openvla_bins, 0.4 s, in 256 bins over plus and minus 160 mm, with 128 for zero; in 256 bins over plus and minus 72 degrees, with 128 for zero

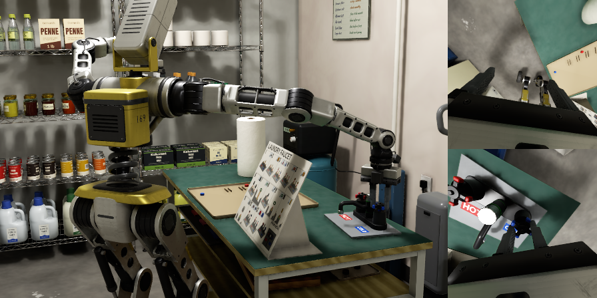R 486 173 1646, 2 98 19, 83 9 -56, 31. L -309 -252 2220, 2 98 19, 91 6 -41, 110. Base. Camera 581, -2 -98 -19

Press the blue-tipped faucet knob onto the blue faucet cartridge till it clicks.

128 133 129 128 128 128 0 128 128 128 128 128 128 255 128 128 128
